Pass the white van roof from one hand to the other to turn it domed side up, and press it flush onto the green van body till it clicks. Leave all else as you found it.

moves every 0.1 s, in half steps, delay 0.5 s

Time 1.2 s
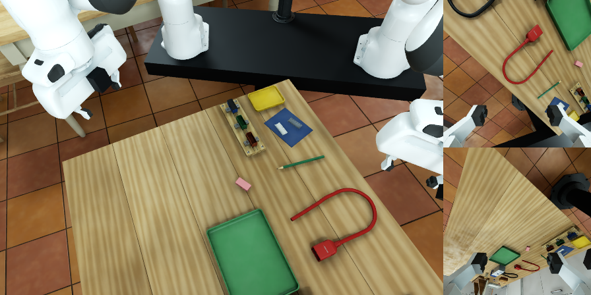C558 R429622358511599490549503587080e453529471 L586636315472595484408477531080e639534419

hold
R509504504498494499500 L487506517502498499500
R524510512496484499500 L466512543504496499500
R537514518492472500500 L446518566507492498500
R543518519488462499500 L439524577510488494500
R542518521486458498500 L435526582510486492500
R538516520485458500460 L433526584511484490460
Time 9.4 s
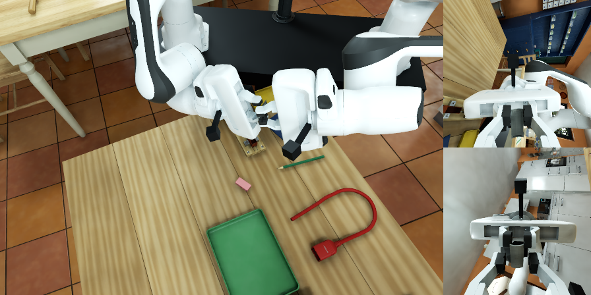C558 R517626352578462450532593480030e463542438 L514626347405526517477404518016e667608377

R500500500500500500496
hold
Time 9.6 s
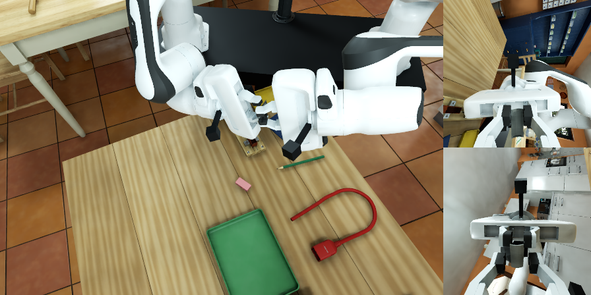C558 R517626352578462450532593480026e463542438 L514626347405526517477404518016e667608377

hold
L500500500500500500515
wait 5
R498502501499502502500 L502498501
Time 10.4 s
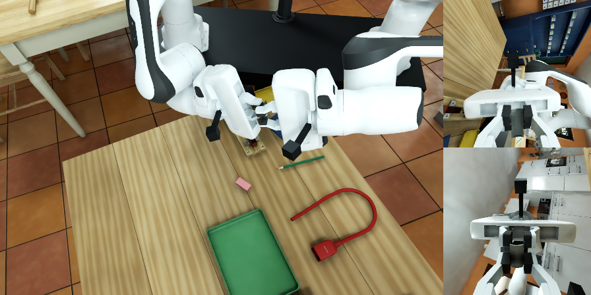C558 R517626352578462450532593480016e463542438 L514626347405526517477404518016e667608377

R490508508501502513500 L511496499
R484516514504504526500 L524494496e522492512
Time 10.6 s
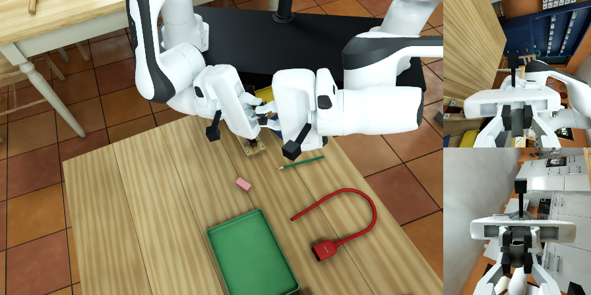C558 R517626352578462450532593480016e463542438 L514626347405526517477404518016e667608377

R486520515505504543500 L541492494497498497500
R490522514508504556500 L553490493492498492500
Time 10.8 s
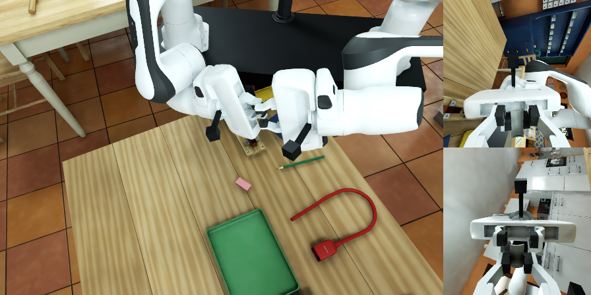C558 R517626352578462450532593480016e463542438 L514626347405526517477404518031e667608377

R495520511509502562500 L554492491483498485500
R495522511509500562500 L547496494477498477540
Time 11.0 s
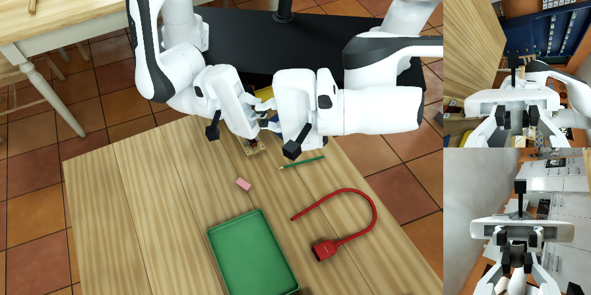C558 R517626352578464449530593480016e463542438 L514625347405526517477404518031e667608377

R497522510509496562500 L542500497474500475540
R497522510509494562500 L540500496474500475540
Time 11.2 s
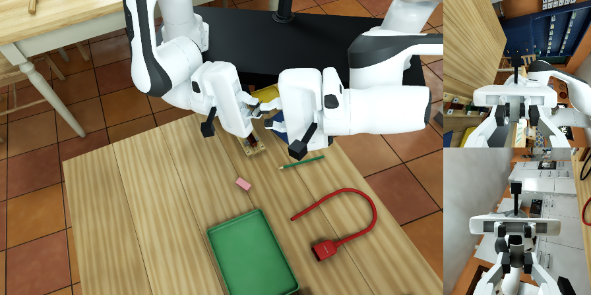C558 R515629354581474448518596481016e462540441 L518625346405527517476404518031e669607378

R500522508509492562500 L541502494475500475540
R502522509509488562500 L538502497478500474522
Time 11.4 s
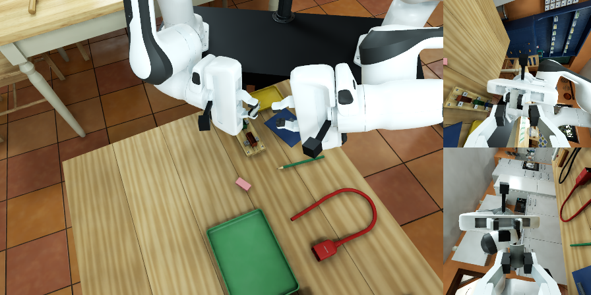C558 R514630355584489447502598482016e462536448 L523624346406529515474406520031e674603381

R502524509511484561500 L536502497478502474500
R502524509512484559500 L534502496478504474500
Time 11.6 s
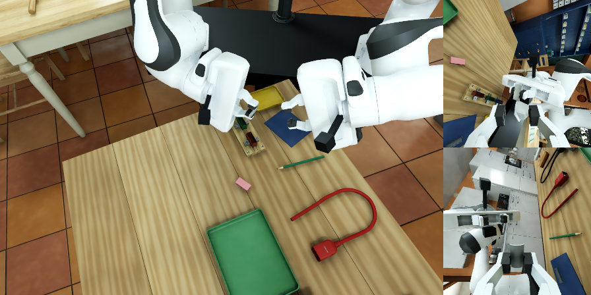C558 R513634357583516447473595486016e461533455 L529623345409541510464412531031e677595384

R503522505510484550500 L532504498481502477500
R503520505509486544500 L529502499483502479500
